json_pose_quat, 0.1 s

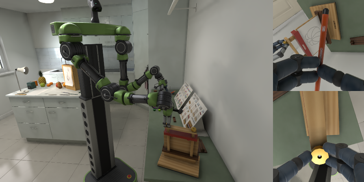R 650 59 1124, -7 20 -98, 31 -92 -22, 17, tips 0 -18 144, 12 15 146, -12 17 146. L 468 302 1193, 58 -43 -69, 10 88 -47, 0, tips 0 7 128, 12 -7 130, -12 -7 130. Base. Camera 1092 -660 1618, -67 67 -32, 72 70 -3
{"right": {"position": [0.650, 0.059, 1.124], "rotation": [0.107, -0.981, -0.162, 0.019], "gripper": 0.017, "thumb": [0.000, -0.018, 0.144], "index": [0.012, 0.015, 0.146], "middle": [-0.012, 0.017, 0.146]}, "left": {"position": [0.468, 0.302, 1.193], "rotation": [0.307, -0.028, 0.919, -0.246], "gripper": 0.000, "thumb": [0.000, 0.007, 0.128], "index": [0.012, -0.007, 0.130], "middle": [-0.012, -0.007, 0.130]}, "base": [0.000, 0.000, 0.000]}

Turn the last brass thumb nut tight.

{"right": {"position": [0.648, 0.062, 1.125], "rotation": [0.109, -0.984, -0.138, 0.021], "gripper": 0.002, "thumb": [0.000, 0.010, 0.130], "index": [0.012, -0.008, 0.136], "middle": [-0.012, -0.006, 0.136]}, "left": {"position": [0.468, 0.301, 1.193], "thumb": [0.000, -0.001, 0.125], "index": [0.012, 0.011, 0.112], "middle": [-0.012, 0.011, 0.112]}}
